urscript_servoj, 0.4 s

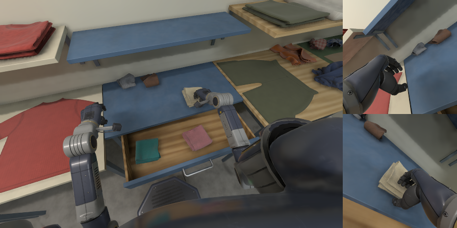R joints -101 -23 111 94 -152 53 172, 528 -335 822, 21 -1 -98, 98 0 21, 46, tips 15 17 125, 21 78 125, 4 77 125, -13 78 122, -27 80 109. L joints -57 0 53 119 -4 -54 4, 511 177 932, 47 0 -89, -89 1 -47, 41, tips 15 -19 125, 21 -74 125, 4 -75 125, -12 -75 122, -28 -77 110. Torso joints 582. Base. Head -18 56. Camera 100 -23 1431, 53 -17 -83, -31 -95 0
servoj([-1.7689, -0.3959, 1.9406, 1.6405, -2.6606, 0.9223, 2.9981]) # right
rq_move(134) # right
set_thumb([0.015, 0.017, 0.125]) # right
set_index([0.021, 0.078, 0.125]) # right
set_middle([0.004, 0.077, 0.125]) # right
set_ring([-0.013, 0.078, 0.122]) # right
set_little([-0.027, 0.080, 0.109]) # right
servoj([-0.9918, -0.0026, 0.9210, 2.0695, -0.0707, -0.9387, 0.0662]) # left
rq_move(147) # left
set_thumb([0.015, -0.019, 0.125]) # left
set_index([0.021, -0.074, 0.125]) # left
set_middle([0.004, -0.075, 0.125]) # left
set_ring([-0.012, -0.075, 0.122]) # left
set_little([-0.028, -0.077, 0.110]) # left
set_torso([0.582])
set_base([0.000, 0.000, 0.0000])
set_head([-0.3145, 0.9761])

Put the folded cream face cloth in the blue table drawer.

servoj([-1.6232, -0.3005, 1.8857, 1.7179, -2.6663, 0.9639, 2.8995]) # right
rq_move(135) # right
set_index([0.021, 0.077, 0.125]) # right
set_middle([0.003, 0.076, 0.125]) # right
rq_move(146) # left
set_thumb([0.015, -0.018, 0.125]) # left
set_little([-0.028, -0.077, 0.109]) # left
set_base([0.000, 0.000, -0.0001])
set_head([-0.3119, 0.9751])
